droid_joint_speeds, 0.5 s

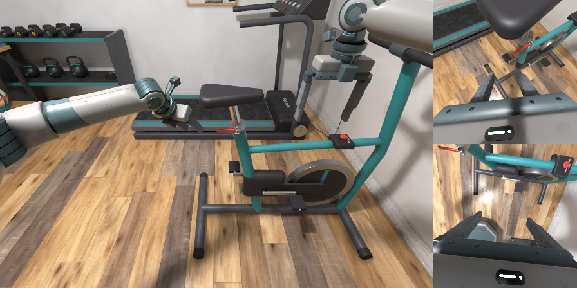R joints 111 44 -99 87 105 -96 43, 653 -309 913, 0 0 -100, 0 -100 0, 128. L joints 85 34 -87 92 70 -56 40, 781 92 777, 50 -36 -79, -43 -89 13, 60. Torso joints 498. Camera 141 0 1233, 77 0 -64, 0 -100 0

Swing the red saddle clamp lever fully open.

[0.01, 0.00, 0.00, -0.01, 0.00, -0.01, 0.00, 0.00, -0.31, -0.04, 0.04, -0.11, -0.41, 0.77, -0.27, 0.53, -0.005]
